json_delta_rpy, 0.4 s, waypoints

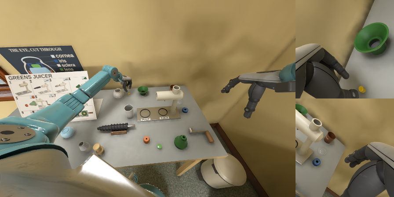R 486 -123 295, 0 0 -100, 87 49 0, 96, tips 15 -12 123, 21 106 124, 4 106 125. L 589 451 61, 0 0 -100, -100 4 0, 15, tips 15 -26 124, 15 -67 125, 7 -44 75. Base. Camera 128 38 544, 63 33 -70, 46 -89 0

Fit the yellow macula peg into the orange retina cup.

{"right": {"position": {"x": 0.1, "y": 0.0, "z": -0.1}, "thumb": {"thumb_x": 0.0, "thumb_y": 0.1, "thumb_z": 0.0}}, "left": {"position": {"x": 1.2, "y": -0.5, "z": -44.7}, "thumb": {"thumb_x": 0.1, "thumb_y": 0.3, "thumb_z": 0.2}, "index": {"index_x": -0.4, "index_y": -0.4, "index_z": 0.3}, "middle": {"middle_x": 0.0, "middle_y": 0.0, "middle_z": 0.1}}, "base": {"forward": -0.1, "left": -0.2, "turn_left": 0.0}}
